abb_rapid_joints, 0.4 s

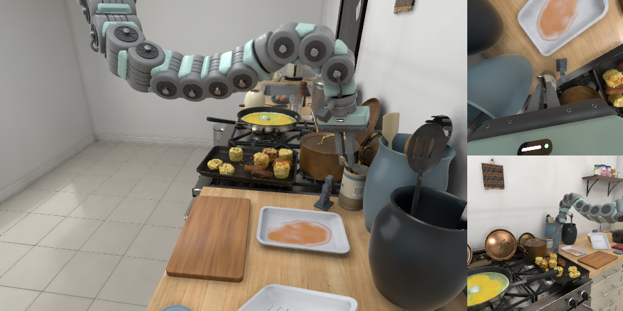R joints 47 17 -29 15 -24 -36 -78, 765 -90 173, 26 13 -96, -89 42 -18, 10. Torso joints 466. Base. Camera 567 -799 503, -13 89 -43, 99 15 0
MoveAbsJ [47.5,17.5,-28.6,14.9,-24.4,-36.2,-78.5], vmax, fine, tool0;
g_MoveTo 9.6;
Set_torso [465.8];
Set_base [0.0,0.0,0.0];

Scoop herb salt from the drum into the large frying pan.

MoveAbsJ [61.4,17.3,-29.9,13.2,-8.3,-35.4,-73.2], vmax, fine, tool0;
g_MoveTo 0.3;
Set_base [-0.1,0.0,0.0];
